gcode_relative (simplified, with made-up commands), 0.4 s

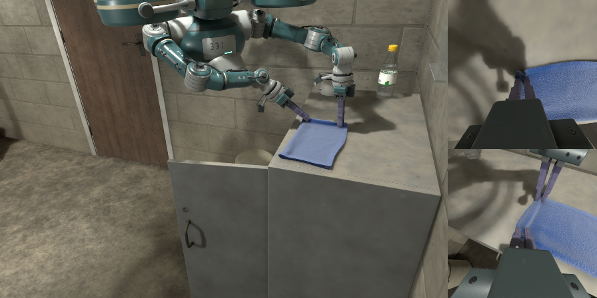R 303 257 929, 32 67 -67, 90 -43 0, 7. L 395 340 927, 6 4 -100, 66 -75 1, 8. Camera 1237 -397 1435, -82 29 -49, 36 93 -7

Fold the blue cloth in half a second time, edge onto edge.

T1 G91 G1 X30.5 Y-33.4 Z56.9 A-0.4 B0.4 C-6.0 S6.7
T2 G91 G1 X30.3 Y-33.4 Z57.1 A-0.5 B-4.7 C-0.6 S4.3
